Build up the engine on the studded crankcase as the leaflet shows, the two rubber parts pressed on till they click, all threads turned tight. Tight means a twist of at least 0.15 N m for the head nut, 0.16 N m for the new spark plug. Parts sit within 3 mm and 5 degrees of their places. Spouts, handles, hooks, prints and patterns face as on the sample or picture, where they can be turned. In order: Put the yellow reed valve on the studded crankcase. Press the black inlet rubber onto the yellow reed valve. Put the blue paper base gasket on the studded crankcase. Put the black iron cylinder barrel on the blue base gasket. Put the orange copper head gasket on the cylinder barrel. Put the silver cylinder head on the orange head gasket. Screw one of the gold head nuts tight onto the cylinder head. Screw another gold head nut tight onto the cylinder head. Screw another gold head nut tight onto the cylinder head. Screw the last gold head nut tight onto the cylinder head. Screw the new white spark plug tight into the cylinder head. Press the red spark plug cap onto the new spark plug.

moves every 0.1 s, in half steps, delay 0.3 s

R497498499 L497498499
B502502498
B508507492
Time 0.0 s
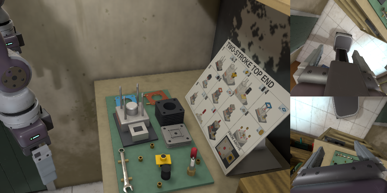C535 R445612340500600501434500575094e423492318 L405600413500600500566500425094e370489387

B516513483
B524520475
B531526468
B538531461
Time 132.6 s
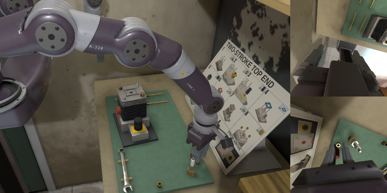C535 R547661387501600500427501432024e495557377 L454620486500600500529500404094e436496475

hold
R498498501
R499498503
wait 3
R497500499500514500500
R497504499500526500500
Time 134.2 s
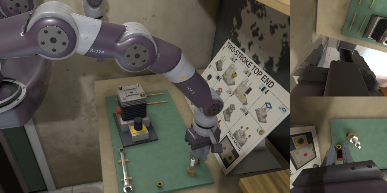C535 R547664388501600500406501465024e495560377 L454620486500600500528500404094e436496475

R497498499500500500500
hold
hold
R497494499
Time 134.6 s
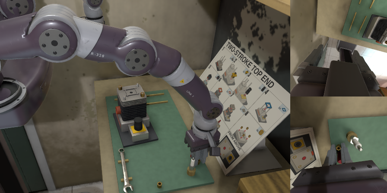C535 R547666387501600501406501467013e495563377 L454620486500600500528500404094e436496475

R497476499500500500495
R498454501
R492424508500494500500
R482404519500484500500
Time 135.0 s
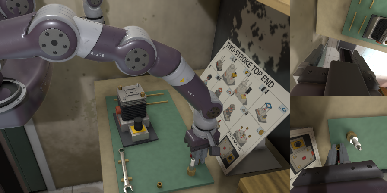C535 R546665387501600500406501467012e495562377 L454620486500600500528500404094e436496475

R463406542501466502500
R446424562499450503500
R437436577499440503500
R432442581501436502500
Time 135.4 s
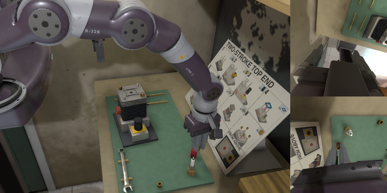C535 R544649390502600501409502460012e494547378 L454620486500600500529500404094e436496475

R431448582501434502500
R431452582501432502500
R430454585501432502500
R428456585501432502500
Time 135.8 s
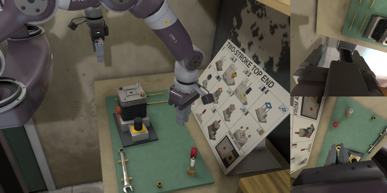C535 R531636407501600500434501425012e486531387 L454620486500600500528500404094e436496475

R429460587501430502500
R429464587501430502500
R427468588501428502500
R428472585501430502500
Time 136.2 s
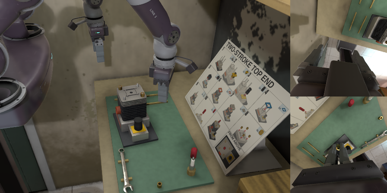C535 R516627425501600500478501402012e476521397 L454620486500600500528500404094e436496475

R435486576501438502500
R446500562501448502500
R466512538503468501500
R485520515502486499500
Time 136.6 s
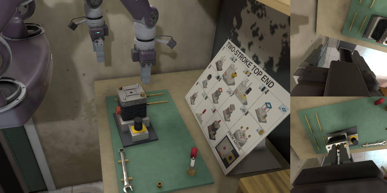C535 R502621443501600500528500404012e466516406 L454620487500600500528500404094e436496475

R497522503
R499518498
hold
R497500499
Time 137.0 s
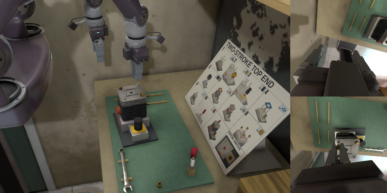C535 R496624450500600500547500412012e462518412 L454620487500600500528500404094e436496475

R497498499
hold
hold
hold
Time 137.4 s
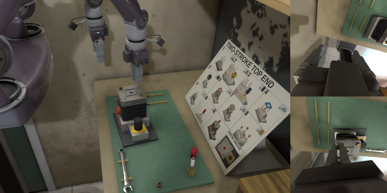C535 R496626450501600501547500412012e463520412 L454620487500600500528500404094e436496475

hold
R500498496
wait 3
R497506499
R497514499
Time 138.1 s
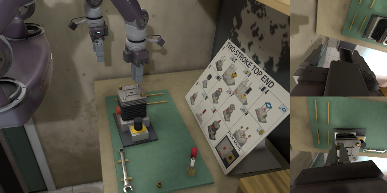C535 R496626450501600501547500412012e463520412 L454620487500600500528500404094e436496475

R497518497
R497518497500504500500
R499512498500534500500
R497502499503568501500
R497502499502594499500
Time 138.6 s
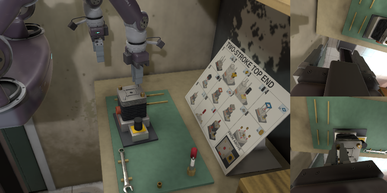C535 R496628450501600500547500412012e463522413 L454620487500600500528500404094e436496475

R499502498500608500500
R499502498503614501500
R499502498502616499500
R499502498500616500500
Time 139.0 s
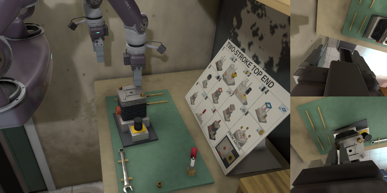C535 R496630450501600500506500400012e463523413 L454620486500600500528500404094e436496475

R499502498502616499500
R498502496502614499500
R498502496500616500500
R498502496500616500500
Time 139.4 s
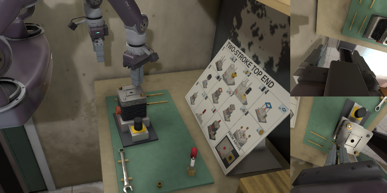C535 R496630450500600501429501429012e464523413 L454620487500600500528500404094e436496475

R497502497502616499500
R497502497500616500500
R497502497500616500500
R497500497500614500500
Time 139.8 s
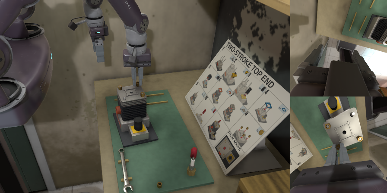C535 R496630450501600501400501505012e464523413 L454620487500600500528500404094e436496475

R497500497500614500500
R497500497500616500500
R497500497500616500500
R495500498499616498500
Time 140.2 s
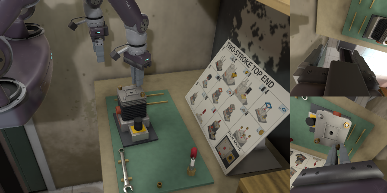C535 R496630450501600501437500578012e464523413 L454620486500600500528500404094e436496475

R495500498500614500500
R495500498500616500500
R495500498500616500500
R496500500500614500500
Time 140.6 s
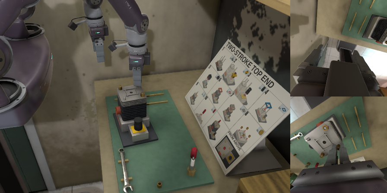C535 R496630450501600500517500599012e464523413 L454620486500600500528500404094e436496475

R496500500500614500500
R496500500500616500500
R496500500500612500500
R497500499500592500500
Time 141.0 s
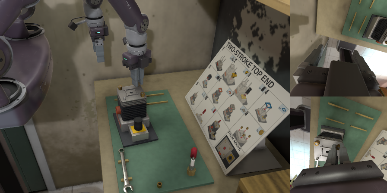C535 R496630450501600500585500553012e464523413 L454620486500600500528500404094e436496475

R497500499500568500500
R497500499500536500500
R497500499500514500500
hold
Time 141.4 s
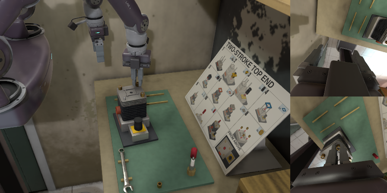C535 R496630450500600500598500479012e464523413 L454620486500600500528500404094e436496475

hold
R497500499500500500510
R497500499500500500509
hold
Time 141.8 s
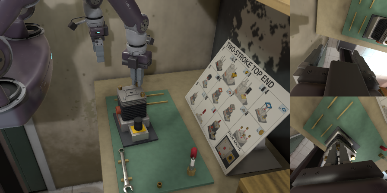C535 R496630450500600500593500463012e464523413 L454620486500600500528500404094e436496475

hold
R499498498500494500500
R499498498500464500500
R498498496500430500500
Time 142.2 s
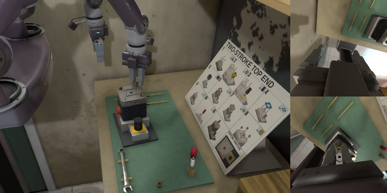C535 R496630450500600500593500463021e464523413 L454620487500600500528500404094e436496475

R497498497500404500500
R497498499500390500500
R499498498500386500500
R499498498500384500500
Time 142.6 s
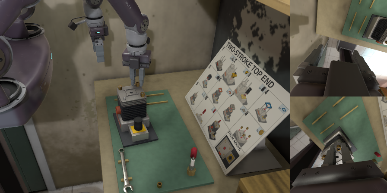C535 R496630450500600500599500488021e464523414 L454620487500600500528500404094e436496475

R498498496501384502500
R498498496501384502500
R499498498500384500500
R499498498500384500500
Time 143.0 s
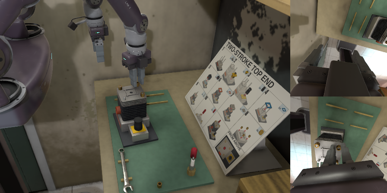C535 R496630450501600500576499565021e463523414 L454620487500600500528500404094e436496475

R499498498500384500500
R498498496500384500500
R498498496500384500500
R499498498500384500500
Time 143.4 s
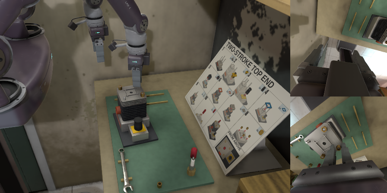C535 R496630450501600500501500600021e463523414 L454620487500600500528500404094e436496475

R499498498500386500500
R497498499500384500500
R497498499500384500500
R499498498500384500500
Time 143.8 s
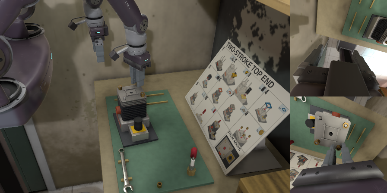C535 R496630450501600501425500567021e464523413 L454620486500600500528500404094e436496475

R498498496500384500500
R498498496500384500500
R498498496500384500500
R499498498500384500500
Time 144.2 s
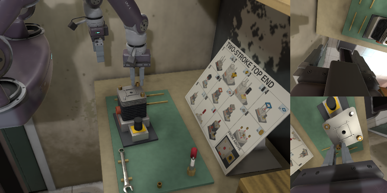C535 R496630450501600501401501488021e464523413 L454620487500600500528500404094e436496475

R497498499500384500500
R497498499500390500500
R498498496500408500500
R498498496500432500486
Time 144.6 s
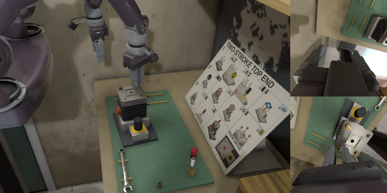C535 R496630450500600501445501417021e464523413 L454620487500600500528500404094e436496475

R498498496502464499500
hold
hold
R499498498500506500500
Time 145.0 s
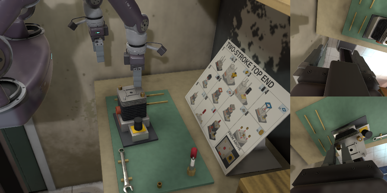C535 R496630450500600500509500400021e464523413 L454620487500600500528500404094e436496475

R499498498500536500500
R499498498502570499500
R499498498500596500500
R499498498500608500500
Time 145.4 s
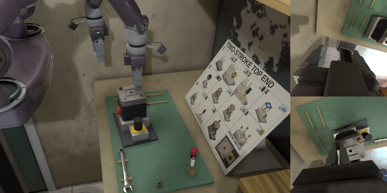C535 R496630450500600500513500401012e464523413 L454620487500600500528500404094e436496475

R499498498502614499500
R499498498500616500500
R499498498500616500500
R498498496499616498500
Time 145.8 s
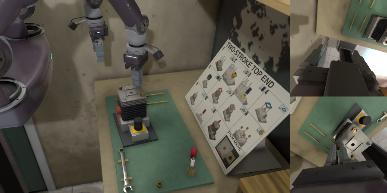C535 R496630450500600501451501413012e464523413 L454620487500600500528500404094e436496475

R498498496499616498500
R498498496500616500500
R498498496499614498500
R498498496499616498500
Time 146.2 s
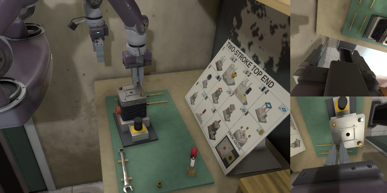C535 R496630450500600501402501480012e464523413 L454620487500600500528500404094e436496475

R498498496500616500500
R497498497500616500500
R497498497499614498500
R497498497500616500500
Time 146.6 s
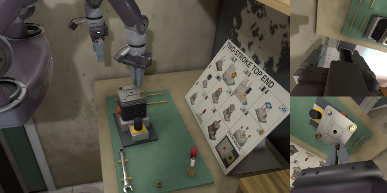C535 R496630450501600501421500561012e464523413 L454620487500600500528500404094e436496475

R497498497500616500500
R497498497500616500500
R497498497500616500500
R497498497500616500500
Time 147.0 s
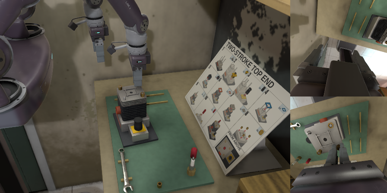C535 R496630450501600501494499600012e464523413 L454620486500600500528500404094e436496475

R497498497500616500500
R497498499500616500500
R497498499500616500500
R497498499500612500500
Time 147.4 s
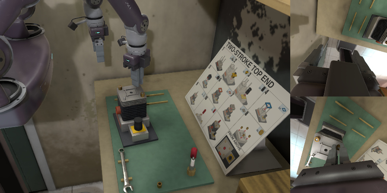C535 R496630450501600500571499570012e464523413 L454620487500600500528500404094e436496475

R497498499500592500500
R497498499500568500500
R497498499500536500500
R497498499500512500500
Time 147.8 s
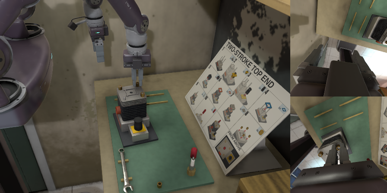C535 R496630450500600501600500494012e464523413 L454620486500600500528500404094e436496475

hold
hold
R497498499500500500510
R497498499500500500509
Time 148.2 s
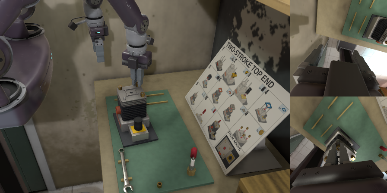C535 R496630450500600501593500463012e464523413 L454620486500600500528500404094e436496475

hold
hold
R500498496500480500500
R498498496500446500500
